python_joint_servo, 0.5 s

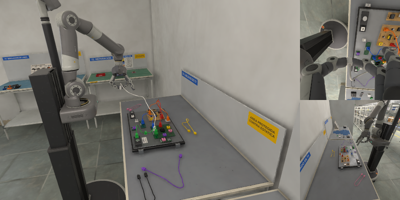R joints -13 0 24 128 -24 69 22, 345 193 324, -4 -13 -99, 100 -3 -4, 9, tips 0 -18 157, 30 96 176, 0 14 160, -30 96 176. Torso joints 883. Base. Camera 302 -1188 739, 18 92 -36, 98 -21 -6
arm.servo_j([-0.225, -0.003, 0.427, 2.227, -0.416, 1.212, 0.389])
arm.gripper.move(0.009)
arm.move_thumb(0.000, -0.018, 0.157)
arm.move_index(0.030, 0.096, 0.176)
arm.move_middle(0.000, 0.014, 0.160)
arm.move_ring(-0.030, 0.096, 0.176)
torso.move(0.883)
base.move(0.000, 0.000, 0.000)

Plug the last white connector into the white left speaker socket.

arm.servo_j([-0.336, 0.270, 0.443, 2.259, -0.537, 0.945, 0.754])
arm.gripper.move(0.000)
arm.move_thumb(0.000, 0.003, 0.143)
arm.move_index(0.030, 0.095, 0.176)
arm.move_middle(0.000, -0.021, 0.134)
arm.move_ring(-0.030, 0.095, 0.176)
